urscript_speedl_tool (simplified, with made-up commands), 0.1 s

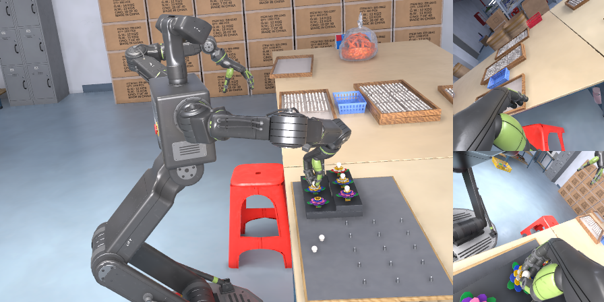R 222 741 1619, 0 100 -1, -47 1 88, 7, tips 14 36 124, 21 58 125, 4 57 125, -13 54 121, -28 55 109. L 0 561 2230, 0 100 0, -98 0 -21, 96, tips 15 12 123, 21 -106 124, 4 -106 125, -13 -107 122, -28 -104 102. Base. Camera 815, -3 35 94, 100 9 0

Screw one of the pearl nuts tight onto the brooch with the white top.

right: speedl(in_tool([-0.002, 0.007, -0.003, 0.01, 0.03, -0.19]), a=5)
right: rq_move(255)
right: set_thumb([-0.017, -0.062, 0.021])
right: set_index([0.008, 0.050, 0.010])
right: set_middle([-0.001, 0.016, 0.007])
right: set_ring([0.000, 0.000, 0.000])
right: set_little([0.000, 0.000, 0.000])
left: speedl(in_tool([-0.004, -0.006, 0.004, 0.00, 0.00, 0.00]), a=5)
left: rq_move(0)
left: set_thumb([0.000, 0.000, 0.000])
left: set_index([0.000, 0.000, 0.000])
left: set_middle([0.000, 0.000, 0.000])
left: set_ring([0.000, 0.000, 0.000])
left: set_little([0.000, 0.000, 0.000])
set_base([0.000, 0.000, 0.00])
